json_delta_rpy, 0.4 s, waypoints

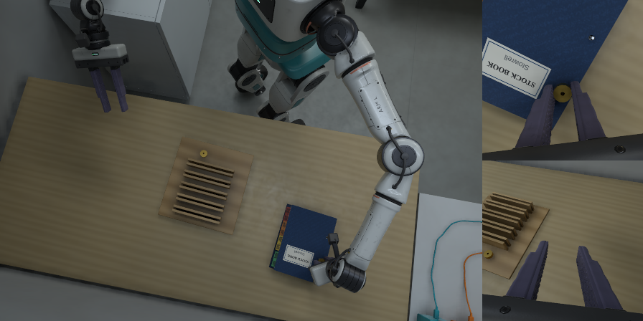R 606 12 225, 34 69 -64, 84 -53 -13, 41. L 330 719 47, 0 0 -100, -97 24 0, 24. Base. Camera 476 479 1106, -10 -16 -98, -84 54 0

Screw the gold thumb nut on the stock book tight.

{"right": {"position": {"x": -0.7, "y": 0.6, "z": -0.1}}, "left": {"position": {"x": -0.2, "y": -0.6, "z": 0.8}, "rotation": {"roll": 0.0, "pitch": 0.0, "yaw": -27.5}, "grip": 0.30}}
